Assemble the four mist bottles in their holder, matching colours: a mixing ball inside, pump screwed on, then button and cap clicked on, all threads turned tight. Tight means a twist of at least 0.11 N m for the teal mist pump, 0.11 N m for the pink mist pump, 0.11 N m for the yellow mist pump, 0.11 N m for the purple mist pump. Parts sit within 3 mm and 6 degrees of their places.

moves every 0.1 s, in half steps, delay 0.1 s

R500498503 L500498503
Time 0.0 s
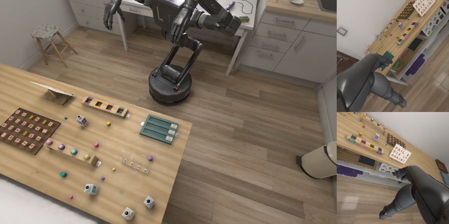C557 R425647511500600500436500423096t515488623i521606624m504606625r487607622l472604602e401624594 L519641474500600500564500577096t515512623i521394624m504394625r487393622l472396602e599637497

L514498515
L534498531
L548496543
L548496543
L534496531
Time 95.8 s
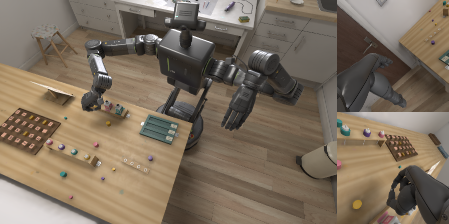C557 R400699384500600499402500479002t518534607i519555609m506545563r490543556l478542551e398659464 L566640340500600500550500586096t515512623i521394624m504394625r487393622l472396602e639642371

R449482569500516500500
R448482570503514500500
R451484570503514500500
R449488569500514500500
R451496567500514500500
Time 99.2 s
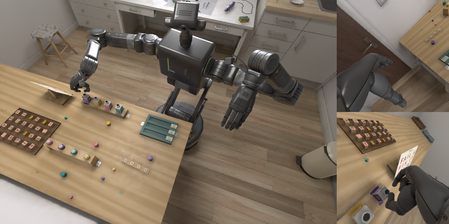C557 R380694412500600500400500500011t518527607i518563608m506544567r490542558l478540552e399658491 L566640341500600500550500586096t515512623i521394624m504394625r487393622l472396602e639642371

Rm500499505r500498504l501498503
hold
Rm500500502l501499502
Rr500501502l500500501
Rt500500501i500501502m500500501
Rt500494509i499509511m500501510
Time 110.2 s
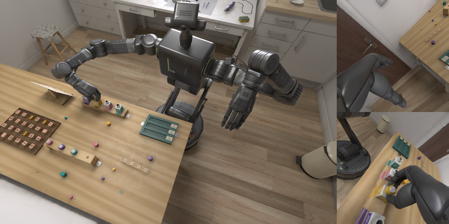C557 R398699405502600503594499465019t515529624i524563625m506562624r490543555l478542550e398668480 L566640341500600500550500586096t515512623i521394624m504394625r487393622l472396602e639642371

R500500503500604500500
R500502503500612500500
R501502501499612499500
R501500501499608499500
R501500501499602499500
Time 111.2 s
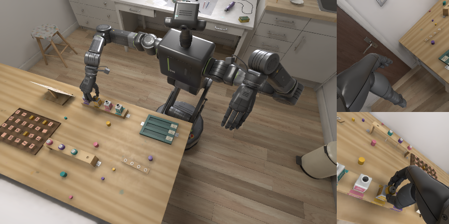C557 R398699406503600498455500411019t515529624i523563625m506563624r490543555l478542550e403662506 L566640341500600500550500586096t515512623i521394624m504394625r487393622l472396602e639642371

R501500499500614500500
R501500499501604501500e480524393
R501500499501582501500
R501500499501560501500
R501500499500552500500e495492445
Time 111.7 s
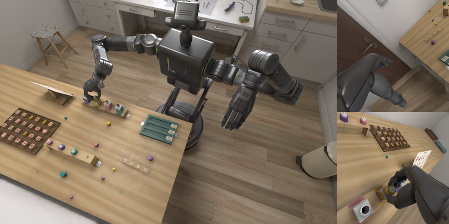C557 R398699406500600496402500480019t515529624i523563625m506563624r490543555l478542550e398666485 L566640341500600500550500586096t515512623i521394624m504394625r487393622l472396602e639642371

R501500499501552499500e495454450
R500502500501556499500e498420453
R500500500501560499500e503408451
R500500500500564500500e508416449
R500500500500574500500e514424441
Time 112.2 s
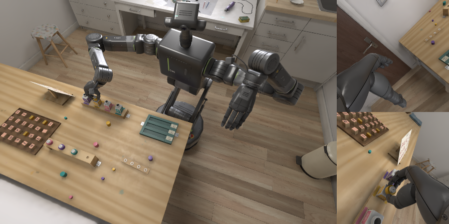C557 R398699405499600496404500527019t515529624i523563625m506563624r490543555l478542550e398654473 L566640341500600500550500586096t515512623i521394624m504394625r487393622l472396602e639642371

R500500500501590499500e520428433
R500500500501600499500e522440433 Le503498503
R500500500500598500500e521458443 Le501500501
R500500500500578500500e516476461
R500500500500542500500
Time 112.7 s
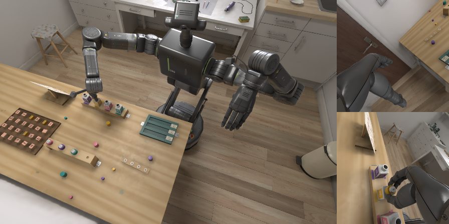C557 R398700405496600498445499584019t515529624i523563625m506563624r490543555l478542550e402639459 L567640340500600500550500586096t515512623i521394624m504394625r487393622l472396602e639642371

hold
R500500503
hold
Rt503515495i499491497m500494498
R499500501499498499500t501506498i499496499m500498499
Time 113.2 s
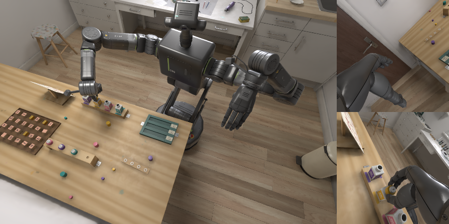C557 R398700405496600500469499595019t515529624i523563625m506563624r490543555l478542550e403637456 L566640340500600500550500586096t515512623i521394624m504394625r487393622l472396602e639641371

R499500501500494500500t500499500i500501500m500501500e503490503
R499500501499486501500t500499500e505478506
R501498501499474501500t500499500i500502500m500502500
R501498501499452501500t500498500i500502500m500503500
R500498503499428501500t500496500i500504500m500505500e494490538
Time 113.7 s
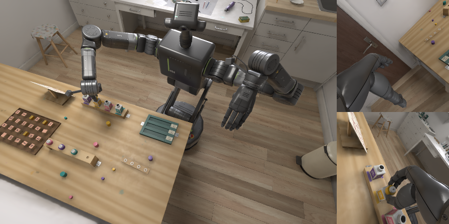C557 R398700405496600499463500593023t515527624i524565625m506564625r490543555l478542550e403635457 L566641340500600500550500586096t515512623i521394624m504394625r487393622l472396602e639642371

R500498503497408503500
R500498503498394504500r500499502l500499501
R500498503500388506500i500501500r500498504l500498504
R500496503501386504500i500501500r500497505l501497504
R500498503501386504500r500499506l501499505
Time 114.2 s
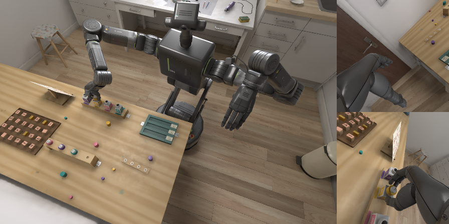C557 R398700405496600494407498536031t515523624i524569625m506569625r490542557l478541552e401635472 L567640340500600500550500586096t515512623i521394624m504394625r487393622l472396602e639642371

R500498503501386504500m500501500
R500498503503388503500m500501501r500500504l500500502
R499498501503390503500l500500502
R499500501501394504500r500500502
R497498500500400503500l500500502
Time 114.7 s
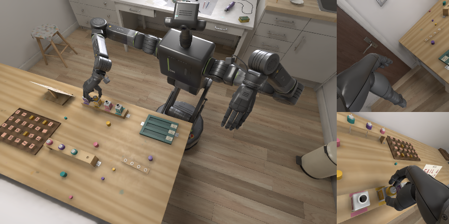C557 R398699405499600495418496443032t515523624i524570625m506570625r490540564l478539557e401648500 L566640341500600500550500586096t515512623i521394624m504394625r487393622l472396602e639642371

R497498500501404501500r500500501
R497498500501408501500l501500501
R497500500501410501500
R499498499501410501500
R499498499501410501500
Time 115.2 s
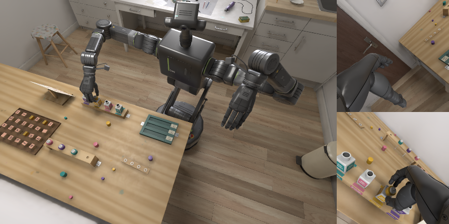C557 R398699406501600496479496402032t515523624i524570625m506570625r490540566l479539559e404655509 L566640341500600500550500586096t515512623i521394624m504394625r487393622l472396602e639642371

R500498500501406504500
R500500500501398504500
R501500499503394503500
R501498499501400501500
R503496497501416501500
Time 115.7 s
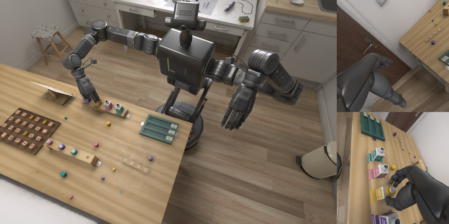C557 R398700406501600499564499423032t515523624i524570625m506570625r490540566l479539559e400650496 L566640341500600500550500586096t515512623i521394624m504394625r487393622l472396602e639642371

R501498499501452501500
R501498501500482500500
R500498503
hold
Ri500499500m500498500
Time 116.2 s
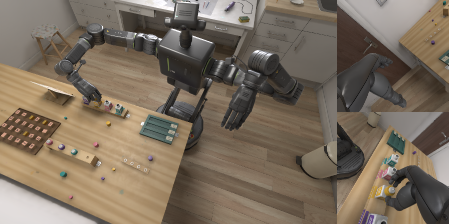C557 R398699405501600500588499453032t515523624i524570625m506570626r490540566l479539559e398649486 L566640340500600500550500586096t515512623i521394624m504394625r487393622l472396602e639642371

R501500501501496501500t500504500i500496500m500495500
R500500503500488503500m500495500
R500498503499486501500t500504500i500496500m500495500
R500498503500492500500t500503500i500495500m500495500
Rt500503500m500495500
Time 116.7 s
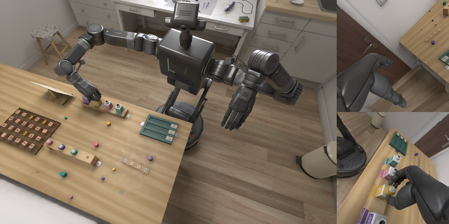C557 R398700405500600500590500457025t515526624i524567625m506566626r490540566l479539559e398649485 L566640341500600500550500586096t515512623i521394624m504394625r487393622l472396602e639642371

Rt500499500i499500500m500497500
R501500501500506500500t501506498i499498499m500498498
R500500500500512500500t501513496i499495498m500495497r500500497l500500498
R499498501500536500500t502516496i500493498m500494497e502498531
R499498501500562500500t501512498i500494499m500494498r500500497l501500497
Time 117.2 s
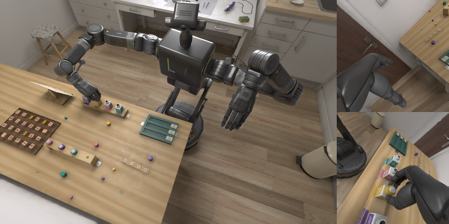C557 R398700405500600500590500456021t515528624i523564625m506563625r490540565l479539559e398649485 L566640340500600500550500586096t515512623i521394624m504394625r487393622l472396602e639642371

R500498503499586501500r500500497
R500498503499602501500t502513496i498493498m500493497r500500497l501501498
R500498503499604501500t502516495i498492497m500492496r500500497l500500498
R501500501499600499500i498491497m500491496r500500497l500500498
R503500500499594499500l500500498
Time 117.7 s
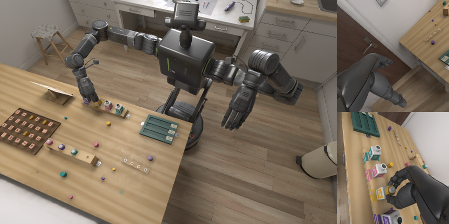C557 R397700406499600500539501408020t515529624i524564625m506562625r490540561l479540555e402653502 L566640341500600500550500586096t515512623i521394624m504394625r487393622l472396602e639642371

R500498500500594500500r500501497l500501498
R500498500500594500500
R500498500500594500500e495490488
R500498500499596501500m499492497r499501499l500501499
R500498500499602501500
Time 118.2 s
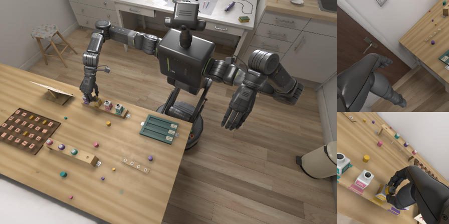C557 R398700406500600501461501408019t515529624i524564625m506562625r490541557l479541552e403655507 L566640341500600500550500586096t515512623i521394624m504394625r487393622l472396602e639642371

R500500500500610500500
R499500499500616500500r500501499e480458399
R500500497500618500500e488448383
R500498500500622500500
R499498501503622500500e503460380
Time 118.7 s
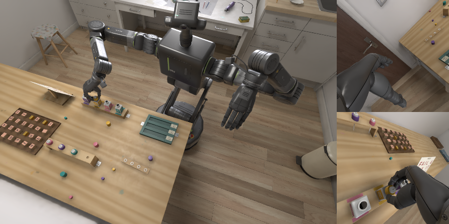C557 R398700406500600499405500468019t514529624i523564625m506562625r490542556l478541551e399646488 L566640341500600500550500586096t515512623i521394624m504394625r487393622l472396602e639641371

R500500500501622499500e511460389
R500500500501622499500e519456400
R501498501501620499500e525456412
R501498501501610499500e521472431
R501498501500596500500e519476453
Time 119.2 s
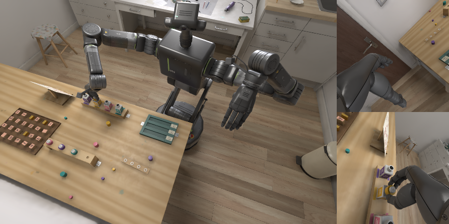C557 R398700406500600500430500572019t514529624i523564625m506562625r490542556l478541551e402636462 L566640340500600500550500586096t515512623i521394624m504394625r487393622l472396602e639642371

R500500503500560500500
R499498501500526500500t503514496i499493498m500494498r500501500l500500499
Rt503511497i499494498m500495498
R500498503
hold
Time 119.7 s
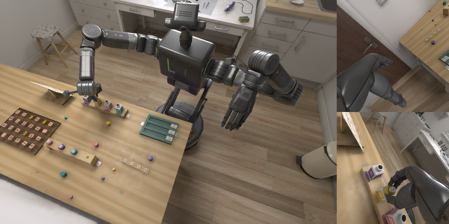C557 R398700406499600500470500595020t514529624i524564625m506562625r490543556l478542551e404633456 L566640340500600500550500586096t515512623i521394624m504394625r487393622l472396602e639642371

hold
hold
hold
R500498503500498500500t501510498i499495499m500496499
R500498503500494500500t501504499i500498499m500498499
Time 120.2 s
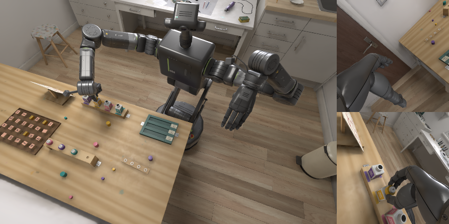C557 R398700406500600500469500595020t515528624i523564625m506562625r490543556l478541550e404633456 L566640340500600500550500586096t515512623i521394624m504394625r487393622l472396602e639642371

R500498503500484500500t500499500i500501500m500501500
R500498500500472500500t500499500i500501500
R500498500500450500500t500498500i500502500m500502500
R500498503500428500500t500498500i500502500m500502500e496488534
R500498503500406500500t500496500i500503500m500504500
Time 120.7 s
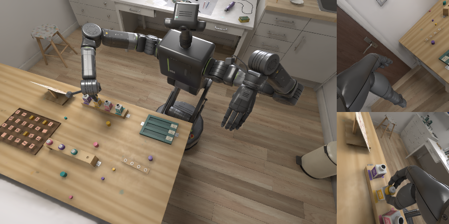C557 R398700406500600500451500587024t515527624i524566625m506564625r490543556l478541550e404633458 L566640340500600500550500586096t515512623i521394624m504394625r487393622l472396602e639642371

R500498503500394500500t500498500
R500500503500386500500i500502500m500504500r500499502l500499501e487510586
R500498503500384500500r500500504l500499503e483532605
R501498501500384500500i500501500r500499504l501498506e484556615
R500498503500384500500i500501500r500497504l501500504
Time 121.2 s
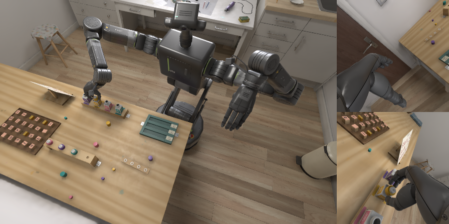C557 R398700406500600500401500516031t515524624i524569625m506569625r490542558l478541552e401634476 L566641340500600500550500586096t515512623i521394624m504394625r487393622l472396602e639642371

R499500501500386500500m501501500r500497504l501500502
R499498501500386500500r500499504l500500502
R499498501500392500500r500501503
R499498501499396499500r500500502
R499500501499402499500r500500502l500500502
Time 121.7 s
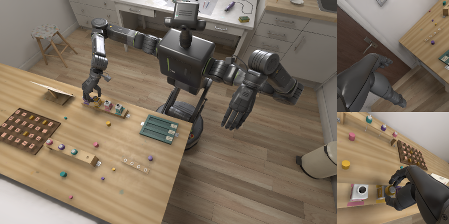C557 R398700406500600501426500433032t515524624i524570625m507570625r490540564l478540557e402650502 L566640341500600500550500586096t515512623i521394624m504394625r487393622l472396602e639642371

R499498499499404499500
R499498499499408499500
R499498499500408500500
R500500500500408500500l501499501
R500498500500400500500
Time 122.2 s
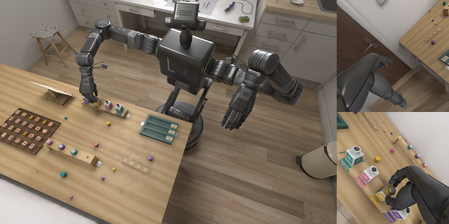C557 R398700406500600501507501400032t515524624i524570625m507570625r490540566l478540559e403654506 L566640341500600500550500586096t515512623i521394624m504394625r487393622l472396602e639642371

R500498500500392500500
R501498499499394499500
R501498499499402499500
R501498499499432499500
R503498500500468500500
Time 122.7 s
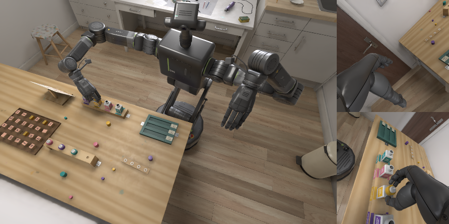C557 R398700406500600500580500441032t515524624i524570625m507570625r490540566l479539560e399650490 L566640341500600500550500586096t515512623i521394624m504394625r487393622l472396602e639642371

hold
hold
hold
R499500501499492501500t500503500i500497500m500496500
R500500500499486501500t500504500i500496500m500495500
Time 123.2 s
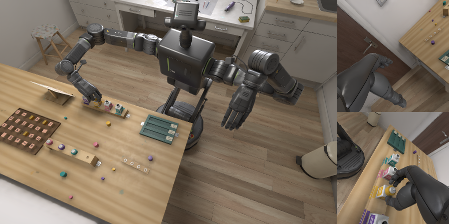C557 R398700406500600500588500453032t515524624i524570625m507570625r490540566l479539560e398649486 L566640341500600500550500586096t515512623i521394624m504394625r487393622l472396602e639642371

R500498500500488500500t500504500i500496500m500495500
Rt500504500i500496500m500495500
Ri500496500m500495500
Rt500499500i500496500m500499500
R501500501500506500500t500503499i500499500m500498499
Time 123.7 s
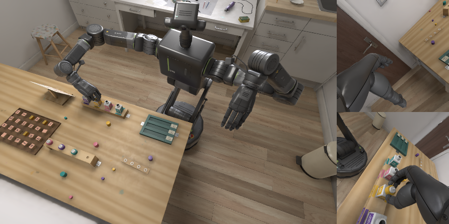C557 R398700406500600500591500459022t515528624i524565625m507564626r490540566l479539560e398649484 L566640341500600500550500586096t515512623i521394624m504394625r487393622l472396602e639642371

R501500501500518500500t501511497i499497499m499495498r500500498l500501498
R500500503500544500500t501518495i499495498m499493497r500500497l501500497
R499498501500570500500t501516496i499494498l501500497
R499498501499592501500t501512497r500500497l501500497
R501498501499602501500r500500497
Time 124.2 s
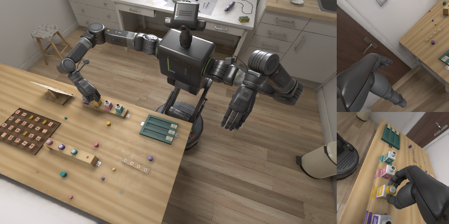C557 R398700406500600500581500442020t515529624i524564625m506563625r490540564l479539558e399651491 L566640340500600500550500586096t515512623i521394624m504394625r487393622l472396602e639642371

R501498501500602500500t502513496i499493498m500492497r500500497l500500498
R500498500499598499500t502515496r500500497l500500498
R500498500499594499500t502517495i499492498m500491497l500500498
R500498500499594501500r500501497l500501498
R500498500500594500500l500501498
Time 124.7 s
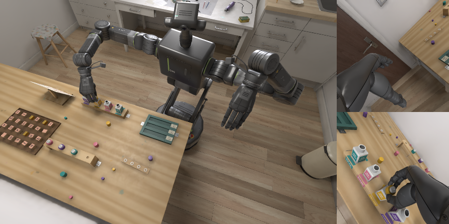C557 R398700406500600500511500401019t515530624i524564625m506563625r490540560l479539554e403655507 L566640341500600500550500586096t515512623i521394624m504394625r487393622l472396602e639642371

R500500500500596500500t503517495e492486483
R500500500500598500500i498492497r499501499l500501499
R500498500500602500500e484464441 Le500498503
R500500500500612500500
R497498500500618500500r500501499l500501499
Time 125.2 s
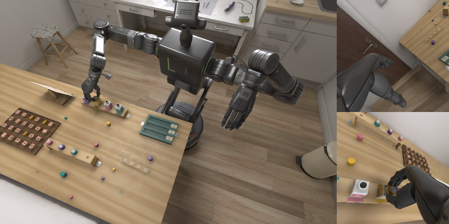C557 R398700406500600500428500430019t515530624i524564625m506563625r490541557l478541552e401652501 L566640341500600500550500586096t515512623i521394624m504394625r487393622l472396602e639641371

R499498499500620500500
R500500500500620500500e496460378
R501500501500622500500 Le497504494
R501500501503622500500e514462392
R500500500501622499500e521458402
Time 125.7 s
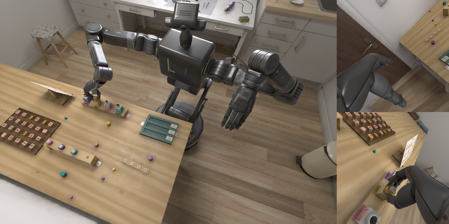C557 R398700406500600499403500525019t515530624i524564625m506563625r490542556l478542551e399642475 L566640341500600500550500586096t515512623i521394624m504394625r487393622l472396602e639641371

R500498500501618499500e524456420
R500498503500606500500e521472437
R500498503500586500500e516482458
R500498503500548500500
hold
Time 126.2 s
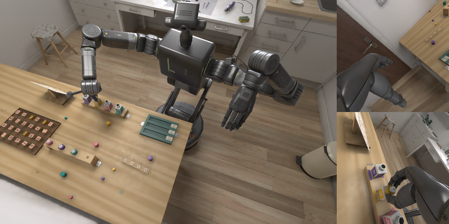C557 R398700406499600500462500593019t515530624i524564625m506563625r490542556l478542551e404634457 L566640340500600500550500586096t515512623i521394624m504394625r487393622l472396602e639642371

hold
hold
hold
hold
hold
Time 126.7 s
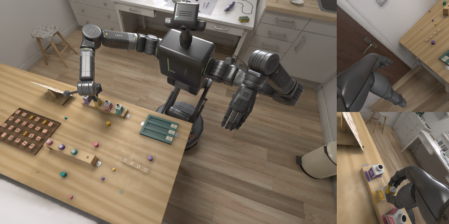C557 R398700406500600500469500595019t515530624i524564625m506563625r490542556l478542551e404634456 L566640340500600500550500586096t515512623i521394624m504394625r487393622l472396602e639642370

hold
R500498503500498500500t502513496i499494498m500493497r500501500
R500498503500494500500t500504499i500498499m500498499
R500498503500486500500t500499500i500501500m500501500r500499500
R499498501500474500500t500499500i500501500m500501500r500499500
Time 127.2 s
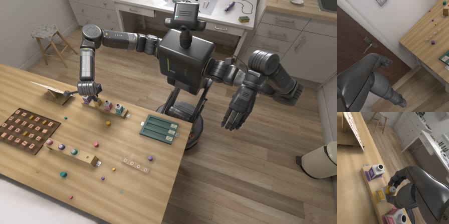C557 R398700406500600500468500595020t515529624i524564625m506563625r490543556l478542551e404634456 L566640340500600500550500586096t515512623i521394624m504394625r487393622l472396602e639642370

R500498503500450500500t500499500i500502500m500502500
R500498503500426500500t500498500i500502500m500503500e496488534
R500498503500414500500t500496500i500504500m500504500
R500498503500408500500i500502500
R500498503500408500500i500502500m500503500r500499502l500499501
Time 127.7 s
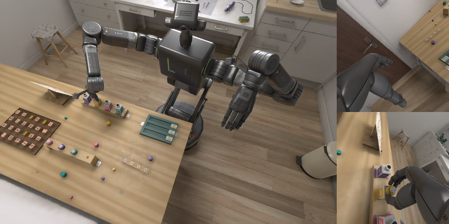C557 R398700406500600500428500569027t515526624i524567625m506567626r490542556l478542551e403632462 L566640340500600500550500586096t515512623i521394624m504394625r487393622l472396602e639642371

R501498501500406500500r500497503l501498505e490508577
R501498501500408500500r500499506l500499504e488528584
R501498501500416500500i500501500l501498504
R499498501500446500500r500500503l500499504
R499498501r500500502l501499504
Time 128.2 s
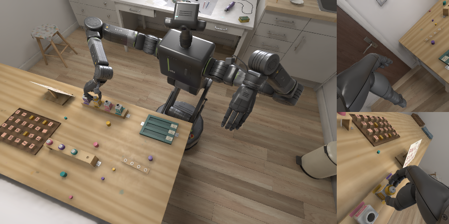C557 R398700406500600500400500498032t515523624i524569625m506570626r490540562l478540555e400637481 L566640340500600500550500586096t515512623i521394624m504394625r487393622l472396602e639642370

Rr500500502l500500503
Rr500500502
Rr500500502
R500500500500496500500t500504500i500497500m500494499
R500500500500488500500e497516514
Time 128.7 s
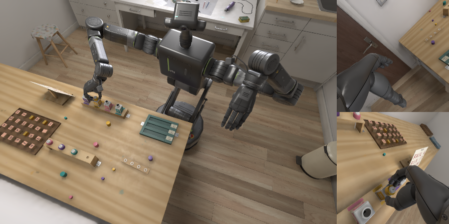C557 R398700406500600500401500488032t515523624i524570625m506570626r490540565l478539559e400639484 L566640340500600500550500586096t515512623i521394624m504394625r487393622l472396602e639642370

R500500500500486500500t500504500i500496500m500495500
Rt500504500i500497500m500496500
Ri500496500m500496500
Rt499499500m500501500
R501498501500504500500i500496500m500501500
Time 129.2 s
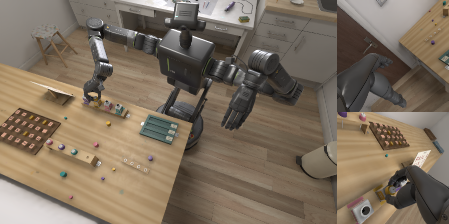C557 R398700406500600500402500481022t516527624i524565625m506564625r490540566l478539559e400641486 L566640341500600500550500586096t515512623i521394624m504394625r487393622l472396602e639642370

R500500503500512500500t500509498i499498499m500496498
R499500501499530499500t502517495i499496498m500492497r500500497l501500497
R500500500499552499500t502512497i499498499m500494498
R500498500500568500500t502512497i499496499m499494498r500500497
R500498500501574501500t501514497i499494499m499492498r500500497l501501498e506478429
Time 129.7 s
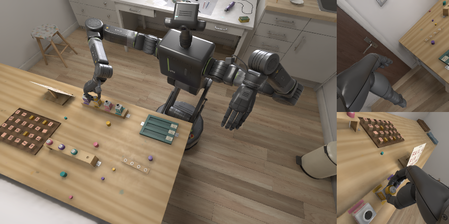C557 R398701406500600500400500495020t515529624i524564625m507564625r490540564l479539558e400639481 L566640341500600500550500586096t515512623i521394624m504394625r487393622l472396602e639642370

R500498500500576500500t501515496i499493498m499492497l501501498
R501498501500576500500m500491497r500500497l500500498
R501500501500572500500t505517495r500500497l500500498
R500498503500564500500t506519494i499493498m500489496l500500498e509494456
R500498503500558500500t507521493i498492497m499488495r500501498l500501498
